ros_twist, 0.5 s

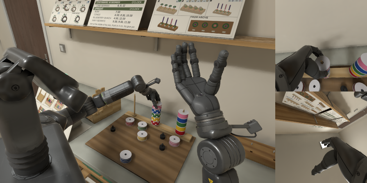R 368 -96 620, -7 7 99, 33 94 -5, 96, tips 15 -12 123, 21 106 124, 4 106 125, -13 107 122, -28 104 102. L 660 341 181, 28 -34 -90, -77 -64 0, 53, tips 14 -10 124, 24 -78 125, 7 -79 125, -10 -43 56, -22 -41 51. Base. Camera 39 -307 692, 53 73 -43, 82 -58 2

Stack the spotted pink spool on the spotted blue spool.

right_twist: {linear: {x: 0.001, y: -0.001, z: 0.000}, angular: {x: 0.00, y: 0.00, z: 0.00}}
right_gripper: {position: 0.096}
right_thumb: {thumb_x: 0.000, thumb_y: 0.000, thumb_z: 0.000}
right_index: {index_x: 0.000, index_y: 0.000, index_z: 0.000}
right_middle: {middle_x: 0.000, middle_y: 0.000, middle_z: 0.000}
right_ring: {ring_x: 0.000, ring_y: 0.000, ring_z: 0.000}
right_little: {little_x: 0.000, little_y: 0.000, little_z: 0.000}
left_twist: {linear: {x: -0.055, y: 0.057, z: 0.056}, angular: {x: 0.00, y: 0.00, z: 0.02}}
left_gripper: {position: 0.062}
left_thumb: {thumb_x: -0.001, thumb_y: 0.025, thumb_z: 0.001}
left_index: {index_x: 0.001, index_y: -0.021, index_z: 0.001}
left_middle: {middle_x: 0.000, middle_y: -0.019, middle_z: 0.001}
left_ring: {ring_x: 0.000, ring_y: 0.000, ring_z: 0.000}
left_little: {little_x: 0.000, little_y: 0.000, little_z: 0.000}
cmd_vel: {linear: {x: 0.000, y: 0.000}, angular: {z: 0.000}}
